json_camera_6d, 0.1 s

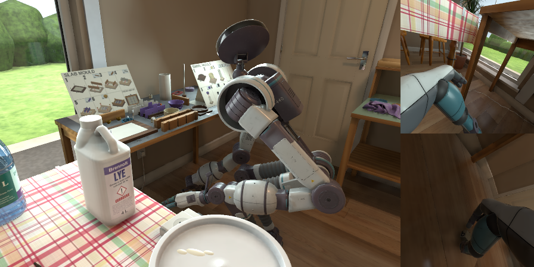R 48 496 2095, 51 82 26, 16 -39 90, 23, tips 21 28 153, 22 88 155, 8 54 93. L -114 343 1336, -40 38 83, 88 -10 47, 119, tips 21 14 152, 30 -130 154, 6 -130 154. Base. Camera 1304, 1 -92 -40
{"right": {"position": [0.048, 0.496, 2.095], "rotation": [-0.846, 0.415, 0.334, 0.164, -0.394, 0.904], "gripper": 0.023, "thumb": [0.021, 0.028, 0.153], "index": [0.022, 0.088, 0.155], "middle": [0.008, 0.054, 0.093]}, "left": {"position": [-0.114, 0.343, 1.336], "rotation": [-0.257, -0.920, 0.295, 0.880, -0.097, 0.465], "gripper": 0.119, "thumb": [0.021, 0.014, 0.152], "index": [0.030, -0.130, 0.154], "middle": [0.006, -0.130, 0.154]}, "base": [0.000, 0.000, 0.000]}

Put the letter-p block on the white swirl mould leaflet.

{"right": {"position": [0.048, 0.496, 2.096], "rotation": [-0.846, 0.415, 0.334, 0.164, -0.394, 0.904], "gripper": 0.017, "thumb": [0.021, 0.031, 0.153], "index": [0.022, 0.084, 0.154], "middle": [0.008, 0.054, 0.093]}, "left": {"position": [-0.114, 0.343, 1.336], "rotation": [-0.257, -0.920, 0.295, 0.880, -0.097, 0.465], "gripper": 0.119, "thumb": [0.021, 0.013, 0.152], "index": [0.030, -0.130, 0.154], "middle": [0.006, -0.130, 0.154]}, "base": [0.000, 0.000, 0.000]}
